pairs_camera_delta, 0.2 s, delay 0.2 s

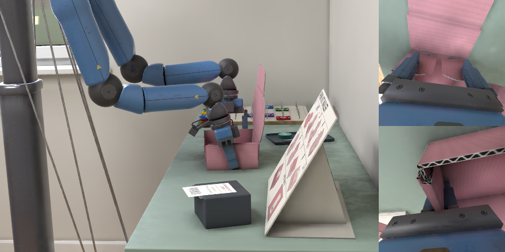R 134 115 1899, 30 93 19, 1 -21 98, 14. L 138 29 2132, 3 100 6, 100 -3 -2, 94. Base. Camera 517, -4 -98 -20

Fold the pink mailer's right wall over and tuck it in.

R: position x=+0 y=+1 z=+0 rotation rx=-0.2 ry=-0.2 rz=-0.2 grip=-5 | L: position x=+2 y=+9 z=-40 rotation rx=-0.1 ry=+0.0 rz=+0.0 | base forward=+0 left=+0 turn_left=+0.0
